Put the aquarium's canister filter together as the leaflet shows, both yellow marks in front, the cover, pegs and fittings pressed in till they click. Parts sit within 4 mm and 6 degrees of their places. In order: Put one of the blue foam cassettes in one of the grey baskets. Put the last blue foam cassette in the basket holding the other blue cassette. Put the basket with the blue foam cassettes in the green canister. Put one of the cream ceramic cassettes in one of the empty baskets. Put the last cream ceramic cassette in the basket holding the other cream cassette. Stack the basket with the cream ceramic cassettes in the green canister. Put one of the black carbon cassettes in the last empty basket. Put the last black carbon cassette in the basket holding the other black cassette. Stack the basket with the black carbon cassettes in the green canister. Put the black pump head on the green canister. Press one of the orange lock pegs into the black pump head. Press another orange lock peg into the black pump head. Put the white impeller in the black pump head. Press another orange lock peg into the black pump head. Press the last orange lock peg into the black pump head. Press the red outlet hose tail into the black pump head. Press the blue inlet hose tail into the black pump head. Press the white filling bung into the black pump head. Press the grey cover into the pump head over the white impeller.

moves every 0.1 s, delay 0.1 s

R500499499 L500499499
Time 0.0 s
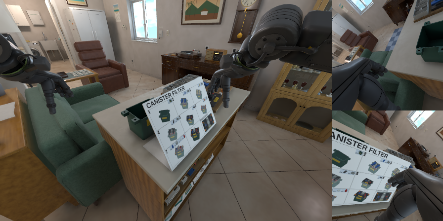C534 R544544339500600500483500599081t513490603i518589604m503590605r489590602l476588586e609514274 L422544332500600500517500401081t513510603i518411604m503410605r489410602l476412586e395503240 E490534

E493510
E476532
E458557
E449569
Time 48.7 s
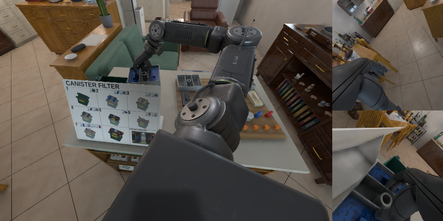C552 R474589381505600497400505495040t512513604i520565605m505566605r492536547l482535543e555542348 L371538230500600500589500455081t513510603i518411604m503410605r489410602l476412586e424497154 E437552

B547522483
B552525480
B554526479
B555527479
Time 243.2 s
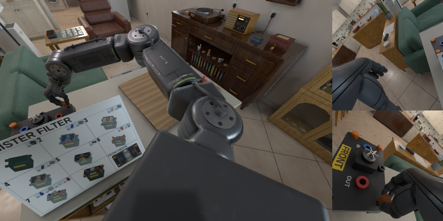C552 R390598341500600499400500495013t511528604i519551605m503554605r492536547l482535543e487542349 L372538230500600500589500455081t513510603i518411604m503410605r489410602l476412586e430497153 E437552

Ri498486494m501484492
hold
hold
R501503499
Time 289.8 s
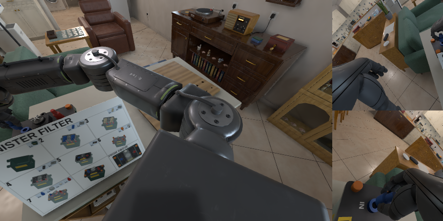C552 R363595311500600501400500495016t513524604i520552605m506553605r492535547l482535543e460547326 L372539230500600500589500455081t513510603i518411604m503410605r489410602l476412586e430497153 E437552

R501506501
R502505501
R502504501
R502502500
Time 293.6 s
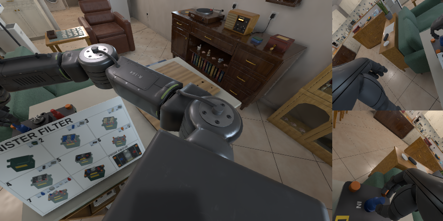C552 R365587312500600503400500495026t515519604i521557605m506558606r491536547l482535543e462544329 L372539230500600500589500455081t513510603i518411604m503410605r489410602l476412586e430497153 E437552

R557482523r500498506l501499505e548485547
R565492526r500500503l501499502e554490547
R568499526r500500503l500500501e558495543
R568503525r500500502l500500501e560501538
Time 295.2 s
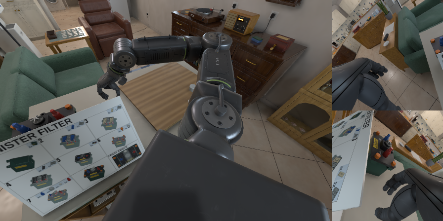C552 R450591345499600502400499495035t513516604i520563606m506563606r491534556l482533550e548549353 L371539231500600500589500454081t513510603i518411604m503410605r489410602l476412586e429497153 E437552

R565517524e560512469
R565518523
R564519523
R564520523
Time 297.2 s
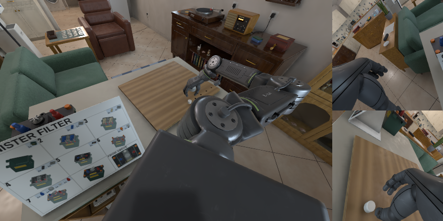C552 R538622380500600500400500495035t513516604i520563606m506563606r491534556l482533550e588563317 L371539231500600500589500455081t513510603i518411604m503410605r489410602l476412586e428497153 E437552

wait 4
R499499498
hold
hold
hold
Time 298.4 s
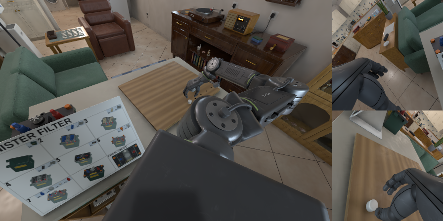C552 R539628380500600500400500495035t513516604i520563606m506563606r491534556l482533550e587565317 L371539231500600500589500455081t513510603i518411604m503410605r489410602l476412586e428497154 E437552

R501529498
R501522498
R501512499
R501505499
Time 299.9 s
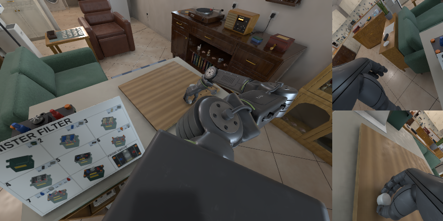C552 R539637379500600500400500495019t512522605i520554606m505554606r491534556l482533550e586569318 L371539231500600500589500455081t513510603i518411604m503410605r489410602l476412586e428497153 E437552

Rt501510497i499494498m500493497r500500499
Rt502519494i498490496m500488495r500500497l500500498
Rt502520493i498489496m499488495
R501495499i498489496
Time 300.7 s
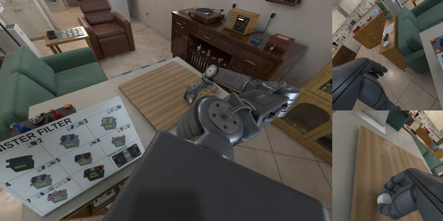C552 R538632379500600500400500495016t513524604i520552605m504553605r492533552l482533546e587566317 L371539231500600500589500455081t513510603i518411604m503410605r489410602l476412586e428497153 E437552

R458465492t502522492i498488496m500488495r500500498l500500498
R445470490t502525490i498486495m500486494r500500498
R438475489t503527488i498485494m500485493r500500498
R436479489r500501498l500501499
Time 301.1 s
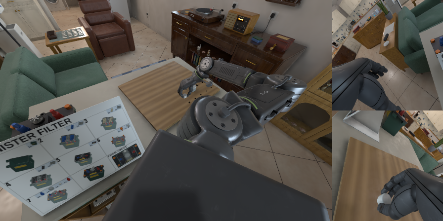C552 R524621377501600501400501495015t512524604i521551605m504553605r492533550l482533544e586561322 L371539231500600500589500455081t513510603i518411604m503410605r489410602l476412586e428497154 E437552

R435480489i497487495
R435481488l500501499e478492530
R434481488e475493531
R434481488e470493533
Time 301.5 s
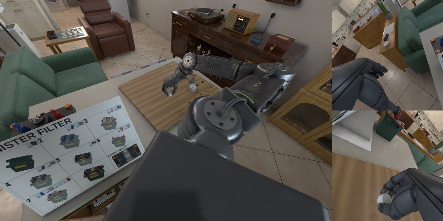C552 R502614374501600500400501495015t513525604i521551605m504553605r492534548l482535543e579558332 L371539231500600500589500455081t513510603i518411604m503410605r489410602l476412586e428497153 E437552

R435480489
R435480488i497486495r500501499
R435480488
R435481488
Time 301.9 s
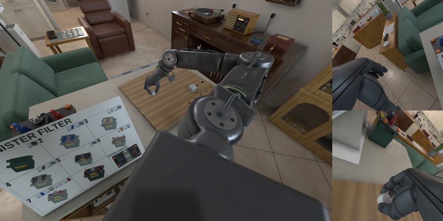C552 R479608370501600500400501495015t513525604i521551605m504553605r492534548l482535543e566554343 L371540231500600500589500455081t513510603i518411604m503410605r489410602l476412586e429497153 E437552

R435481489
R435481489
R434481488i496486494r500501500
R434481487
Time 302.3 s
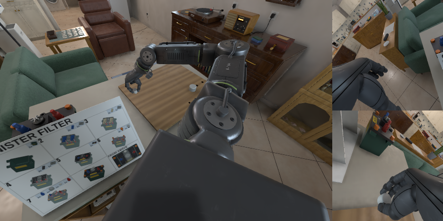C552 R457602367501600500400501495015t513525604i521550605m504553605r492535547l482535543e549550353 L371540231500600500589500455081t513510603i518411604m503410605r489410602l476412586e429497153 E437552

R435482485
R435484484e439485511
R435486482e436485507
R435487480e437484502
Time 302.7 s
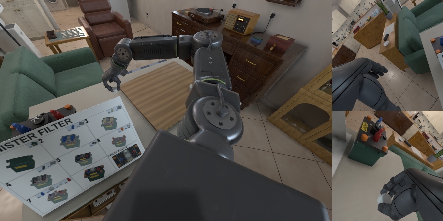C552 R434596362500600500400500495015t513525604i521551605m504553605r492536547l482535543e528545357 L371540231500600500589500455081t513510603i518411604m503410605r489410602l476412586e429497153 E437552

R436489478
R436491476
R437493474
R438495472
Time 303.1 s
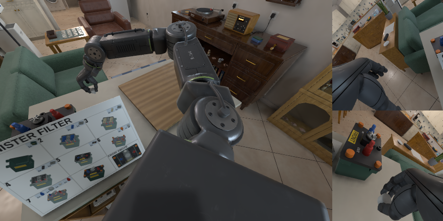C552 R412593354501600500400501495015t513525604i521551605m504553605r492536547l482535543e507541356 L371539230500600500589500455081t513510603i518411604m503410605r489410602l476412586e429497153 E437552

R439497470
R439499468e438499475
R440501466e439500470
R443503465e441502466
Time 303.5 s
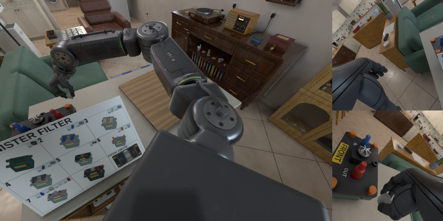C552 R391592344501600499400501495015t513525604i521551605m504553605r492536547l482535543e486540348 L372539230500600500589500455081t513510603i518411604m503410605r489410602l476412586e429497153 E437552

R447505465
R455505469
R464504474
R477503483
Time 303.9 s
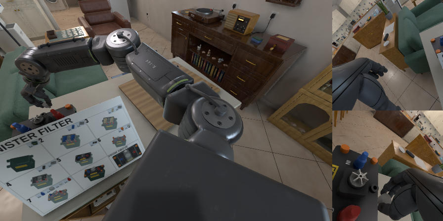C552 R374594333501600500400501495015t513525604i521551605m504553605r492536547l482535543e470543337 L372540230500600500589500455081t513510603i518411604m503410605r489410602l476412586e430497153 E437552

R488501491
Rt502523491i497487495m501487494l500501500
Rt501518494i497490496m501489496r499501499
hold
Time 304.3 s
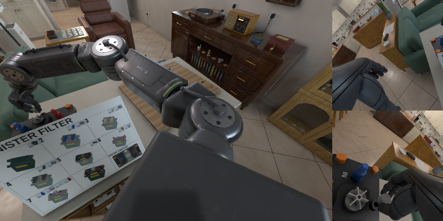C552 R369595329500600500400500495015t512524604i520551605m505553605r492536547l482535543e466544334 L372539230500600500589500455081t513510603i518411604m503410605r489410602l476412586e430497153 E437552

Rt501519493
Rt502520493
hold
R502499501
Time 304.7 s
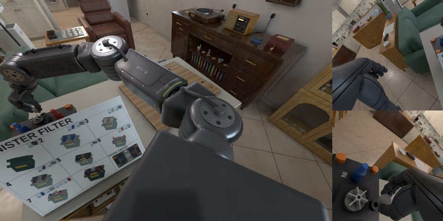C552 R369595330500600500400500495016t511524604i519551605m506553606r491536547l482536543e466544334 L372539230500600500589500455081t513510603i518411604m503410605r489410602l476412586e430497153 E437552

R503499501
hold
hold
hold
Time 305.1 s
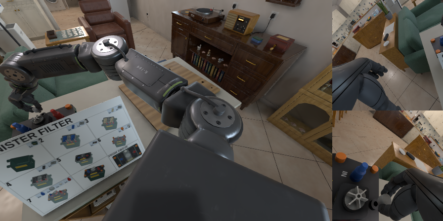C552 R369595330500600500400500495016t511524604i519551605m506553606r491536547l482536543e467544334 L372539230500600500589500455081t513510603i518411604m503410605r489410602l476412586e430497153 E437552

R501502499t504520493
R501505499
R501507499
R501507500
R501506500
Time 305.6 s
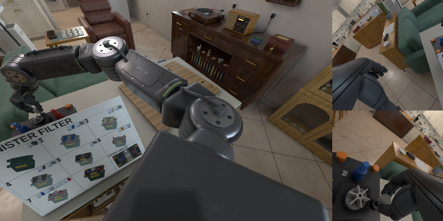C552 R369597330500600500400500495016t512524604i519551605m506553606r491536547l482536543e466545334 L372539230500600500589500455081t513510603i518411604m503410605r489410602l476412586e430497153 E437552

R501504500
hold
R502502499
R502502499
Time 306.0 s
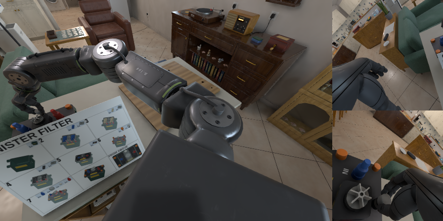C552 R368598330500600500400500495016t512524604i519551605m506553606r491536547l482536543e466546334 L372539230500600500589500455081t513510603i518411604m503410605r489410602l476412586e430497153 E437552

R502504500
R501505500
R502506500
R502505500t504523492i498489496m499488495
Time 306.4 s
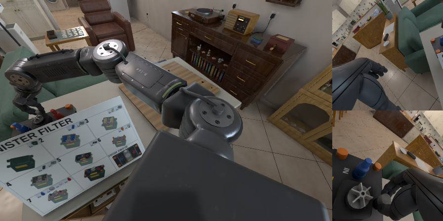C552 R368599330500600500400500495016t512524604i519551605m506553606r491536547l482536543e466547334 L372539230500600500589500455081t513510603i518411604m503410605r489410602l476412586e430497153 E437552

Rt504526490i498487495m499487494
Rt505528488i498486494m499485493
hold
hold
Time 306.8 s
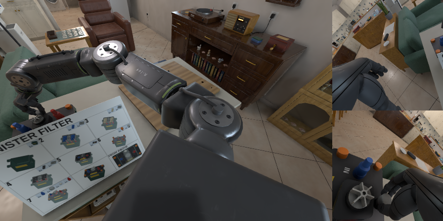C552 R368600330500600500400500495015t512524604i520551605m505553605r491536547l482536543e466547334 L372539231500600500589500455081t513510603i518411604m503410605r489410602l476412586e429497153 E437552

R502506500
R502510500
R502512500
R502515500
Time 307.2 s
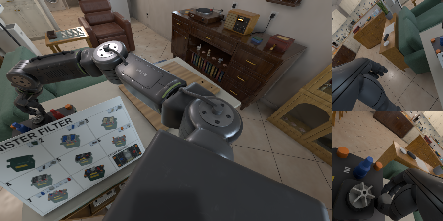C552 R368601330499600500400499495015t513525604i520551605m505553605r491536547l482536543e465547334 L371539231500600500589500455081t513510603i518411604m503410605r489410602l476412586e429497153 E437552

R501517501
R501519501
R501516500
R502514500
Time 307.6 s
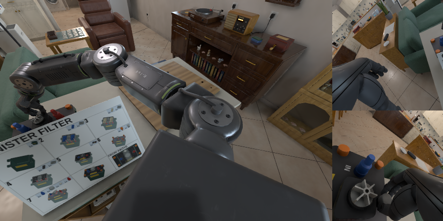C552 R367602330499600500400499495015t513524604i520550604m504552605r491536547l482536543e464549334 L371539231500600500589500455081t513510603i518411604m503410605r489410602l476412586e428497154 E437552

R502506501
R502499501e500495500
R501498501
hold
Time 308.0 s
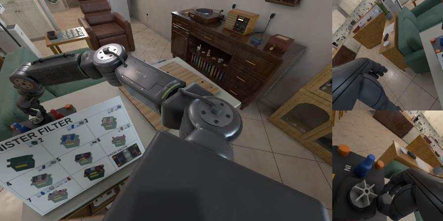C552 R368602330500600500400500495015t513524604i520550604m504552605r491536547l482536543e465547334 L371540231500600500589500455081t513510603i518411604m503410605r489410602l476412586e429497154 E437552

hold
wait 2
R502499500t502521492i498490496m500489495
R502497500t500508498i499497499m500496499
R502490500t500499500i500501500m500501500
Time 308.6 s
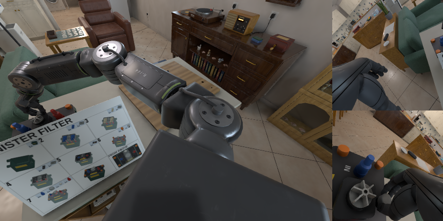C552 R368602330500600500400500495015t513524604i520550604m504552605r491536547l482536543e466547334 L372539230500600500589500455081t513510603i518411604m503410605r489410602l476412586e430497153 E437552

R503482501t500499500i500501500m500501500
R510472504500501501500t500499500i500501500m500502500
R521469508500503500500t500498500i500502500m500502500
R538477515500504500500t500494500i500508500m500507500r500499503l500498502
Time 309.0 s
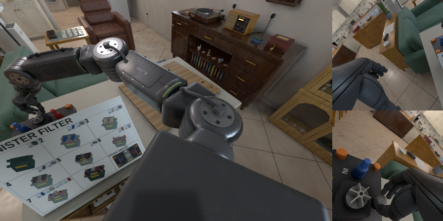C552 R370595330499600500400499496019t513522604i520552605m504554605r491536547l482536543e469543336 L372539230500600500589500455081t513510603i518411604m503410605r489410602l476412586e430497153 E437552

R552489522500505500500t500489500i500513500m500512499l500499502e546485535
R561500527499505500500t499486501i500517501m501516500r500498506l500499503e555490537
R564506528499505499500t499487500i500515500m501514500r500500503e557495533
R565509528499505499500r500501503l501498503e557498528
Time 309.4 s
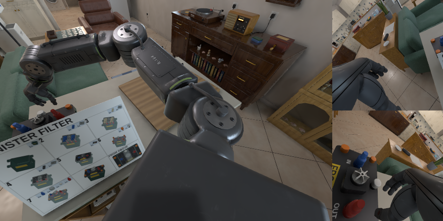C552 R386592338499600501400499501046t513510605i520568606m505568605r491535551l481534545e487538348 L372540230500600500589500454081t513510603i518411604m503410605r489410602l476412586e429497153 E437552

R565511527499505499500m500504500r500500502l501499503
R565511527499505499500i500502500r500500502l501499503
R565510527499505499500
R565511527500505499500r500500501
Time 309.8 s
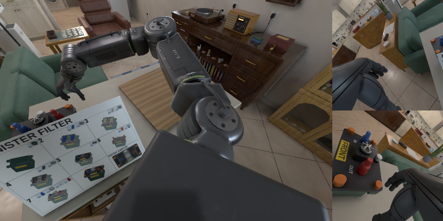C552 R408595347499600500400499507058t512504604i520575605m505574605r491535554l482533549e508539356 L372539230500600500589500454081t513510603i518411604m503410605r489410602l476412586e429497153 E437552

R564511527500505499500r500499501l500500501
R564511528500505499500
R564510528500505499500
R564510528500505499500
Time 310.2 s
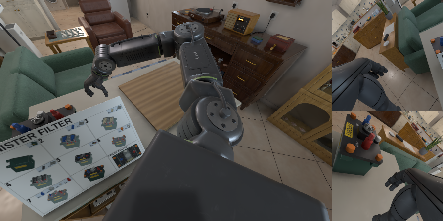C552 R429599357499600501401499513059t512504604i520575605m505574605r491534555l482533550e530544357 L371539230500600500589500454081t513510603i518411604m503410605r489410602l476412586e429497153 E437552

R564510527499505499500
R564511527499505499500
R564511527500505499500
R565511527500505499500
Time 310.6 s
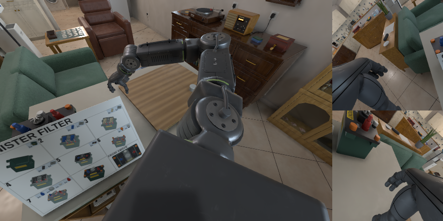C552 R450602366499600500402499519059t512504604i520575605m505574605r491534555l482533550e550550353 L371539231500600500589500454081t513510603i518411604m503410605r489410602l476412586e429497153 E437552

R564510527500505499500e548517475
R564510528500505499500e545519473
R563510527500505499500
R563511527500506499500
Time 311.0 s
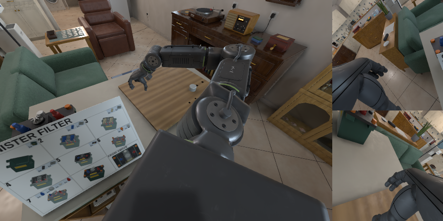C552 R472606376499600500403499525059t512504604i520575605m505574605r491534555l482533550e566556344 L371539231500600500589500455081t513510603i518411604m503410605r489410602l476412586e429497153 E437552

R563510526500506499500
R563510527500505499500e527512474
R563510527500505500500e523513475
R563510527500505500500e519511478
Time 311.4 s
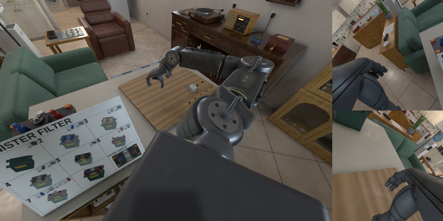C552 R493610386500600500405500531059t512504604i520575605m505574605r491534555l482533550e576561334 L371539231500600500589500454081t513510603i518411604m503410605r489410602l476412586e429497153 E437552

R563510527500505500500e516510480
R563509527500505499500e512508484
R563509527500505499500e508508488
R563509526500506499500e505508491
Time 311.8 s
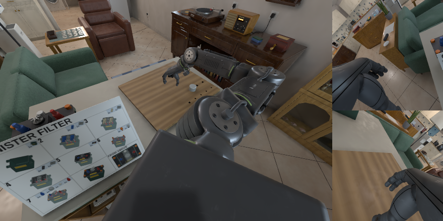C552 R515613395499600500407499537059t512504604i520575605m505574605r491534555l482533550e580564328 L371539231500600500589500455081t513510603i518411604m503410605r489410602l476412586e428497153 E437552

R563510526501506499500
R560509525501505499500
R556508524501505499500
R547507520
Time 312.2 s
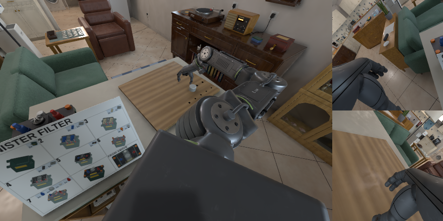C552 R536617404499600500409500542059t512504604i520575605m505574605r491534555l482533550e580567327 L371540231500600500589500454081t513510603i518411604m503410605r489410602l476412586e428497153 E437552

R536505515500503499500
R521502509
hold
R503499500501501500500
